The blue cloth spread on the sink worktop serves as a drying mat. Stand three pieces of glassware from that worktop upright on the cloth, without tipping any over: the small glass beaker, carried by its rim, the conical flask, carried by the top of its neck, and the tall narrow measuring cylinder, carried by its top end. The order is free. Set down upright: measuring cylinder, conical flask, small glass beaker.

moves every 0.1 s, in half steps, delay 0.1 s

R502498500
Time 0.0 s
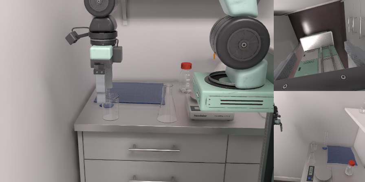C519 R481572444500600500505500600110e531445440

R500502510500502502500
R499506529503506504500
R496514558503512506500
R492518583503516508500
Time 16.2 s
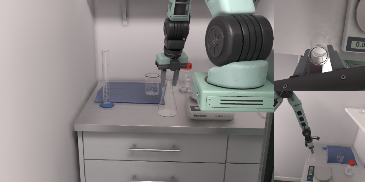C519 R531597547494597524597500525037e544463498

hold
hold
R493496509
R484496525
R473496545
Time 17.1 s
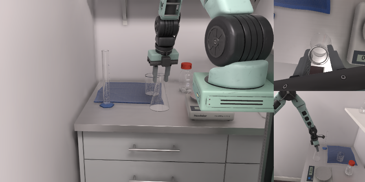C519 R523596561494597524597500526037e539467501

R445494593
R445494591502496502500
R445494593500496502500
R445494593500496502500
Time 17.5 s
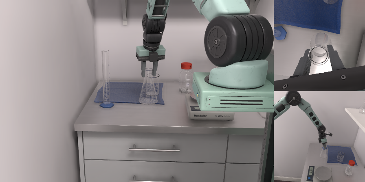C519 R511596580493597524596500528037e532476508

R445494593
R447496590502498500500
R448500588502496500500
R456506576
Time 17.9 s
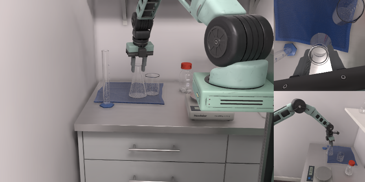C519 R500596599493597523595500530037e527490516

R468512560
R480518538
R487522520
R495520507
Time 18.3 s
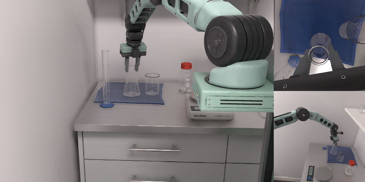C519 R494599610493597523595500531037e524507522

R500518502500500500538
R502508500
hold
hold
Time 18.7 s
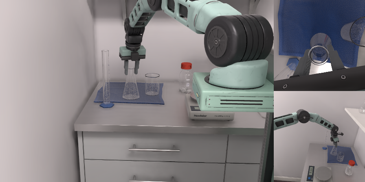C519 R493602611493597523595500531037e524511523

hold
hold
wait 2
R502478498
R499458496502500502500
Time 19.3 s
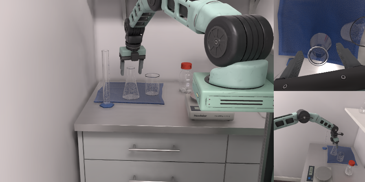C519 R493603611493597523595500531075e524511523

R485432496504498501500
R464420494507496503500
R435420489509492505500
R418430482511490506500
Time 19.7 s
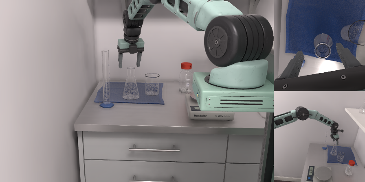C519 R490592611491596526595500532075e523504521

R413434464515490506500
R426434448517490505500
R445434428517488507500
R465436417515488507500
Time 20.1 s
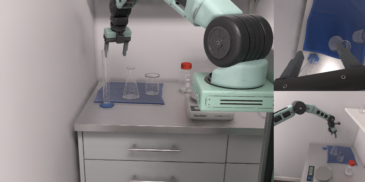C519 R474579605486593534592500539075e517493512

R483442416511490506500
R491452422509494505500
R498466441507496503500
R499476458504496501500
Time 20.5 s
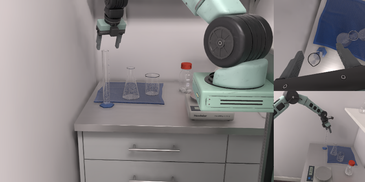C519 R469567589479589541589500545075e518475499

R503486479
hold
hold
hold
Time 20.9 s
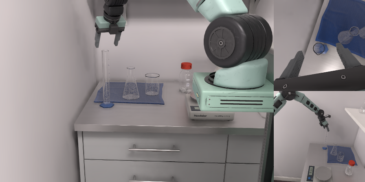C519 R468565584478588543589500546075e518471494

R500510500
R496524503
R493540507
R493546509
R494544511
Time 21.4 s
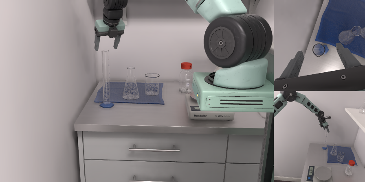C519 R467569585478588542589500546075e517473496

R495536509
R497528505
R498518502
R500508500
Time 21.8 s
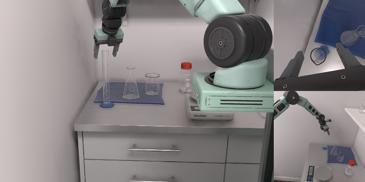C519 R466577587478588542589500546075e514479500

R502500500
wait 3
R502496498500500500460
R502496498500500500460
R502498498500500502460
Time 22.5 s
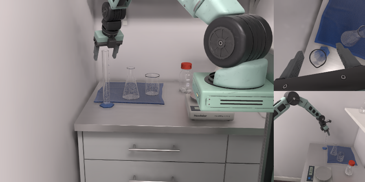C519 R466579587478588542589500546075e514480501

hold
R504498497500500500460
R502496498500500500465
R502496498
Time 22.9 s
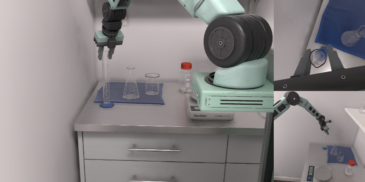C519 R466579587478588542589500546035e514480501

hold
hold
hold
R502490498
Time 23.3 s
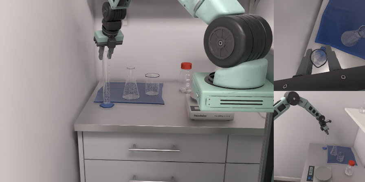C519 R466579587478588542589500546029e515480501

R502480498
R502466498
R502460498
R502466498
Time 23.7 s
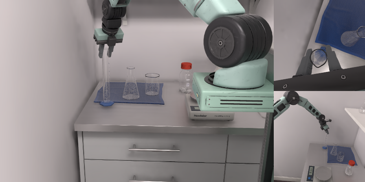C519 R466577587478588542589500546029e515478500

R502480498
hold
hold
R504496510
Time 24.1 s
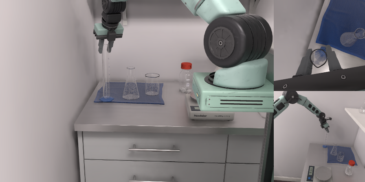C519 R466572587478588542589500546029e516477499

R502496524502502500500
R502494544502504500500
R500494559500504500500
R503494575500506500500
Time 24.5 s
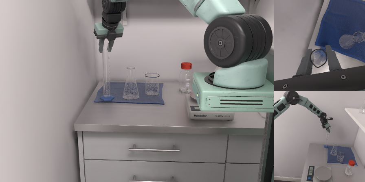C519 R466572591478588543589500546029e515480501

R501498579500506500500
R500504571502506502500
R500512557502504502500
R502518534
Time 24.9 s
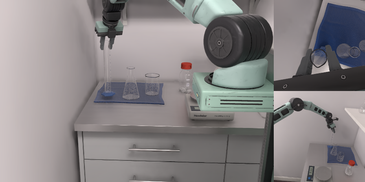C519 R465572607480588543591500542029e515492510

R501522518
R501518504
R502514500500500500540
R502506498500500500540
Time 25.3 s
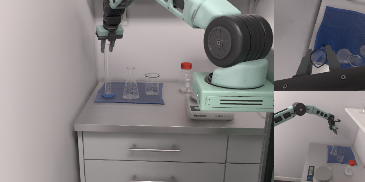C519 R465577613480588544591500541029e514500514

R502502498500500500540
R501498496500500500540
R504498497500500500522
hold
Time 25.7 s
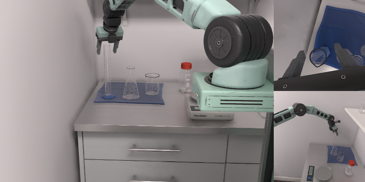C519 R465578613480588544591500541069e514500514

R502496498
hold
hold
hold
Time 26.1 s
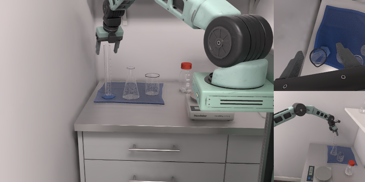C519 R465578613480588544591500541075e514500514

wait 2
R502480498
R504460497
R507432491
R513422480
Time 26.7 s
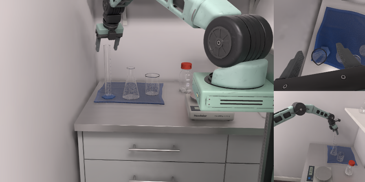C519 R465573612480588544591500541075e514499514

R526424453
R540440428500500500535
R548452413
R550460410
